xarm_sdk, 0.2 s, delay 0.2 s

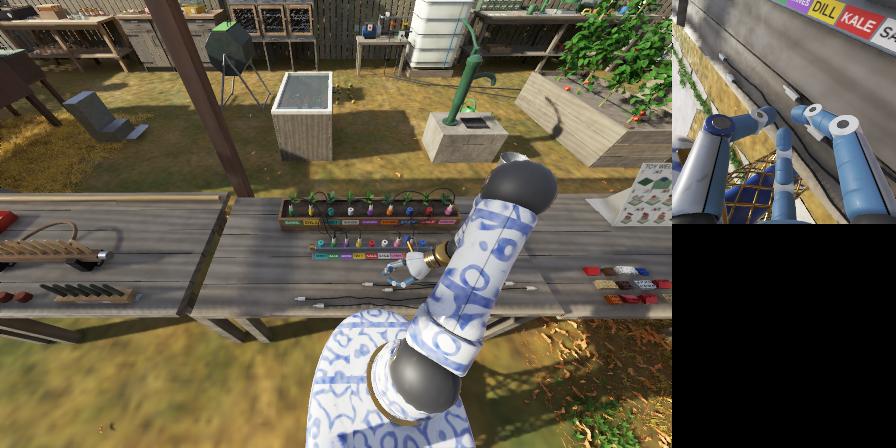R 374 -39 93, 3 71 -71, -2 -71 -71, 18, tips 0 -17 146, 15 8 147, -14 9 147. Base. Head 0 51. Camera 16 150 826, 63 0 -78, 0 -100 0
arm.set_servo_cartesian([374.5, -38.9, 93.2, -135.0, -0.5, -1.8])
arm.set_gripper_position(106)
arm.move_thumb(0.0, -16.9, 146.5)
arm.move_index(14.7, 8.4, 146.9)
arm.move_middle(-14.4, 8.6, 146.7)
base.move(0.0, 0.0, 0.0)
head.move(-0.3, 51.1)

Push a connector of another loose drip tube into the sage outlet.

arm.set_servo_cartesian([374.6, -37.0, 87.9, -135.5, -0.5, -1.7])
arm.set_gripper_position(107)
arm.move_thumb(0.0, -16.8, 146.4)
arm.move_index(15.1, 9.0, 147.1)
arm.move_middle(-15.1, 8.8, 146.4)
base.move(0.1, 0.1, 0.0)
head.move(-0.2, 51.1)
